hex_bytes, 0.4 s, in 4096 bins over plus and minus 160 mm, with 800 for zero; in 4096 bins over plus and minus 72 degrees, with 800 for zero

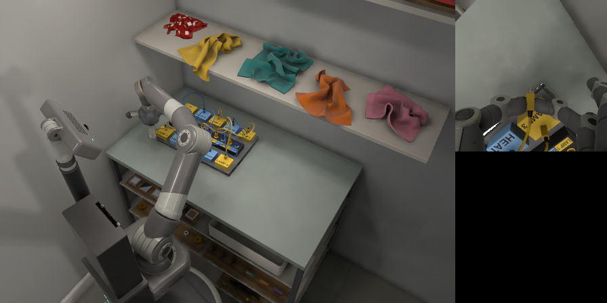R -349 1318 1305, -6 100 5, -22 -7 97, 6, tips 0 -17 157, 30 95 176, 0 13 160, -30 101 173. Base. Camera 1381, 0 74 67, 100 0 0

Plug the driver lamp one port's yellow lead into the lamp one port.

568A6C5D17E65DF6E1FFF80083D7DA8008008008007B37C28007C781F800800800
